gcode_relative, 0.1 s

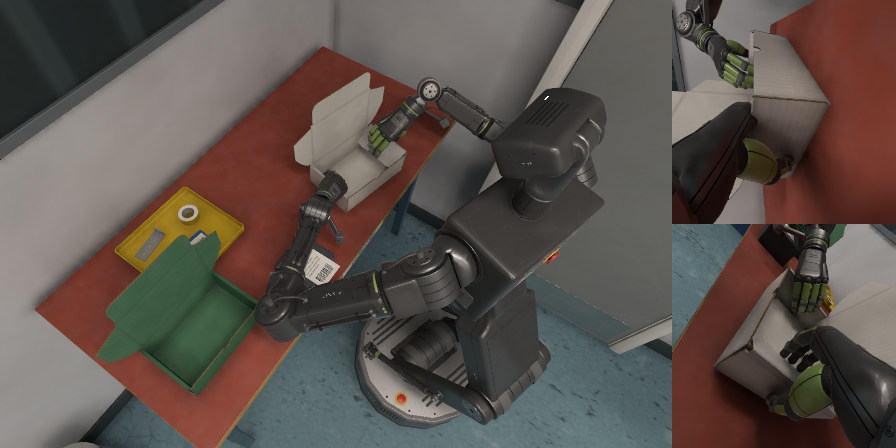R 497 -113 929, 18 15 -97, -9 99 14, 51, tips 15 18 124, 21 85 125, 4 84 125, -13 78 122, -28 75 109. L 492 119 906, 66 -10 -75, -3 99 -15, 5, tips 13 -39 123, 20 -58 125, 4 -60 124, -13 -61 121, -28 -67 109. Base. Camera -99 580 1969, 39 -33 -86, -61 -79 3

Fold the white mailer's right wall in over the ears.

T1 G91 G1 X1.6 Y-1.7 Z-1.4 A0.1 B-3.5 C-0.2 S47.6
T1 M100 (little) 0.5 -1.6 0.0
T2 G91 G1 X0.0 Y0.0 Z0.0 A0.0 B0.0 C0.0 S0.0
